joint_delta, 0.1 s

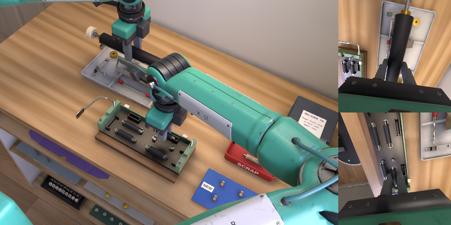R joints 109 41 -113 116 -81 75 -20, 508 -168 95, -1 0 -100, 100 1 -1, 13. L joints 92 16 -87 76 91 -94 -29, 666 34 133, -1 0 -100, 100 1 -1, 35. Torso joints 565. Base. Camera 102 -382 812, 52 27 -81, 51 -86 5

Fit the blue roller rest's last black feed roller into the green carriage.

R485495495500483487508487 L501501501501501499501465 B500500500
